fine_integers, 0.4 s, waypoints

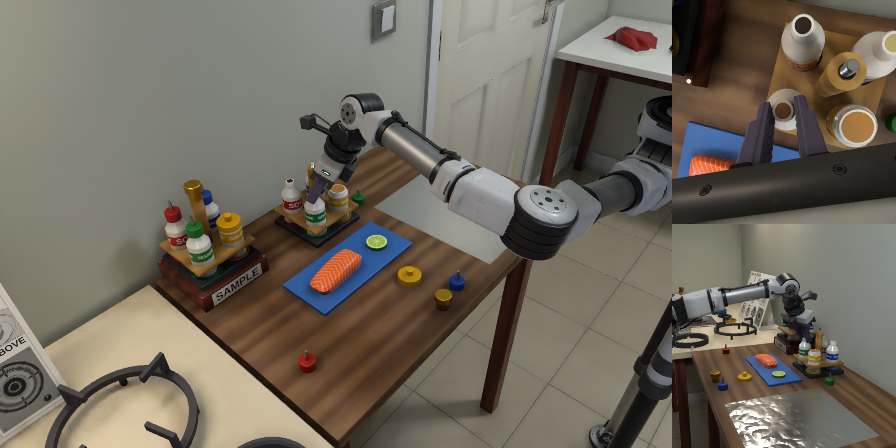R 813 323 117, 45 16 -88, 33 -95 0, 20. Base. Camera 207 989 735, 50 -61 -62, -79 -61 -5
81297,32251,11692,-29275,-4889,-7402,2038,0,0,0

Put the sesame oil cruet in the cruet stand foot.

81310,32185,11688,-29267,-4890,-7413,3138,-5,26,1
